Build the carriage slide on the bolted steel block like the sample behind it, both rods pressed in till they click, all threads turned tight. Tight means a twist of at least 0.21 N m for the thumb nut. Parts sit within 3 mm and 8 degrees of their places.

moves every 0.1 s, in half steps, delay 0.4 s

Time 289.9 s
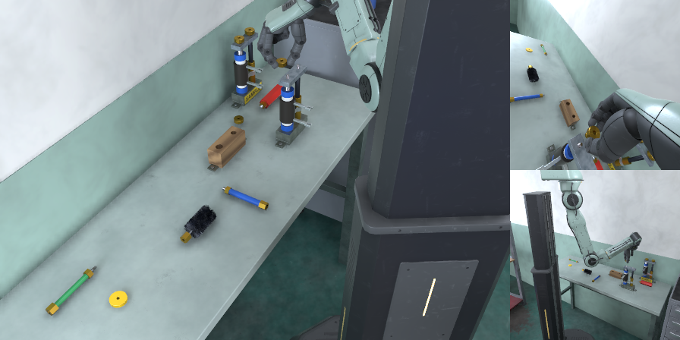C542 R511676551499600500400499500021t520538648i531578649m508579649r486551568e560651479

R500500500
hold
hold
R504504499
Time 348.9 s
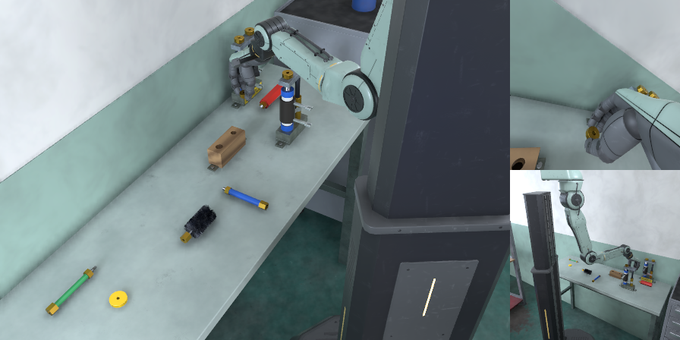C542 R484710570500600501448499586021t520537648i531577650m508577649r487551568e551651474

R543442494498466501500
R546444492498466501500
R550446491497466499500
R553450492497466499500
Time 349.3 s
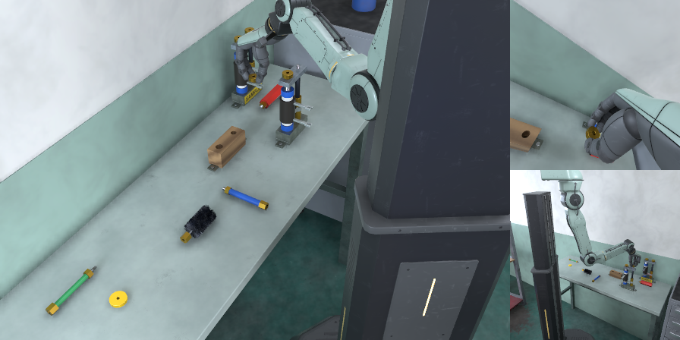C542 R491697568500600501430499571021t520537648i531577650m508577649r487552567e555651474

R559458492497464499500
R562466488497464499500
R560482489497468499500
R555500491497472499500
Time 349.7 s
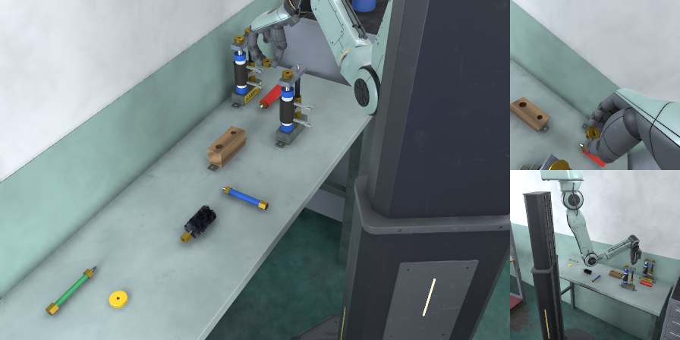C542 R502683566499600501412499548021t520537648i531577650m508577649r487552567e557651478

R536518494497482499500
R518526497497492499500
R506520500499496498500
hold
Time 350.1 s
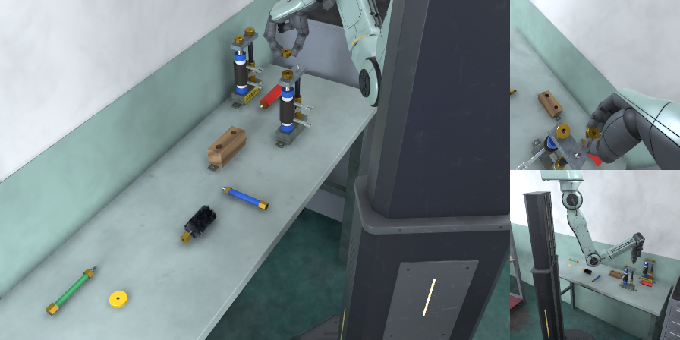C542 R515676564499600501403499523021t520537648i531577650m508577649r487552567e560650482

hold
hold
hold
R503506497
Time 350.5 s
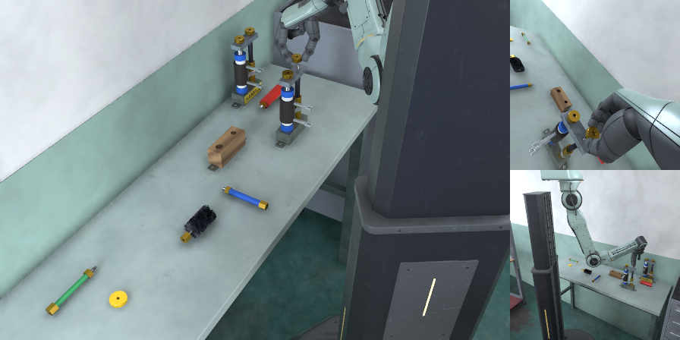C542 R520680563500600500401500514021t520537648i531577650m508577649r487552567e562650483

R505512496
R505516496
R501514497
R500510500
hold
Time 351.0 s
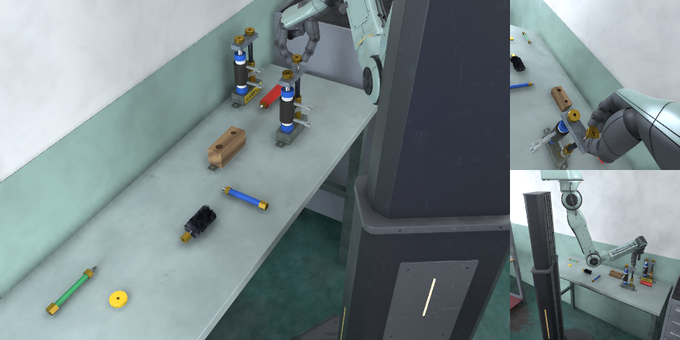C542 R520680563500600500401500513021t520537648i531577650m508577649r487552567e562650483

hold
R496500501500514500500
R496498501500530500500
R496500501500552500500
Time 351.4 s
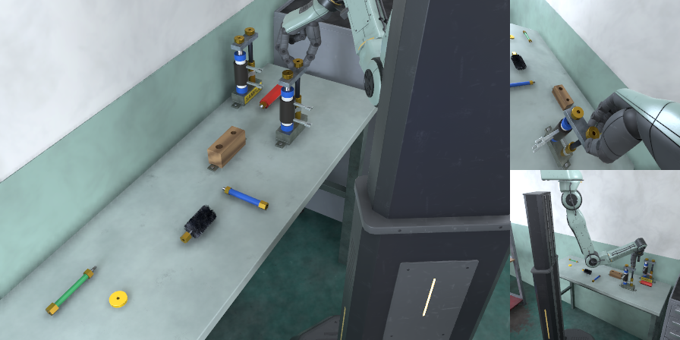C542 R521683562500600500401500514021t520537648i530576650m508577649r487552567e562650482

R496500501500572500500
R498500501500576500500
R499500503502572499500
R499500503502570499500
